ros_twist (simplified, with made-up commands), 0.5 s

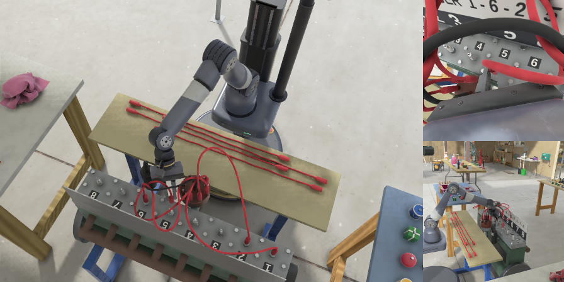R 661 -61 128, 51 35 -78, 57 -82 0, 16. Base. Camera 1100 217 1419, -47 -15 -87, -37 93 4

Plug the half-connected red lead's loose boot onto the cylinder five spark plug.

twist: {linear: {x: 0.035, y: 0.005, z: -0.008}, angular: {x: 0.02, y: -0.03, z: 0.01}}
gripper: {position: 0.000}
cmd_vel: {linear: {x: 0.000, y: 0.000}, angular: {z: 0.000}}
